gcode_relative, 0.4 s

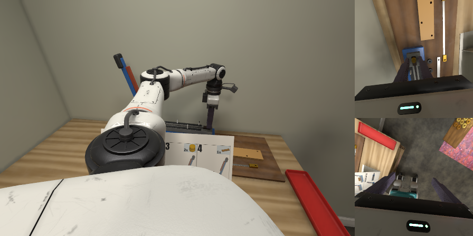R 435 -72 460, 0 0 -100, 0 -100 0, 128. L 361 701 123, 0 0 -100, -35 -94 0, 32. Base. Head 80 32. Camera 86 88 566, 15 83 -53, 98 -18 0

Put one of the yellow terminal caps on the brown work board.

T2 G91 G1 X0.0 Y0.2 Z-5.4 A0.0 B0.0 C0.0 S0.0
